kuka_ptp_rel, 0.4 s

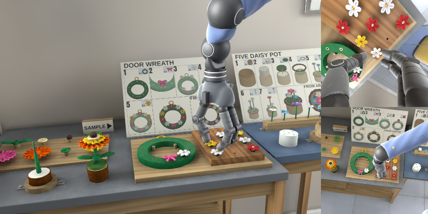R joints 120 7 -111 120 -62 18 4, 548 118 85, 0 0 -100, -95 -30 0, 38, tips 0 -31 177, 15 29 178, -15 30 178. Torso joints 493. Camera -99 582 442, 87 -40 -30, -43 -90 -5

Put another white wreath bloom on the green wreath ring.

PTP_REL {A1 -0.32, A2 0.12, A3 -0.31, A4 0.72, A5 0.06, A6 -0.92, A7 0.01}
GRIP(37.7)
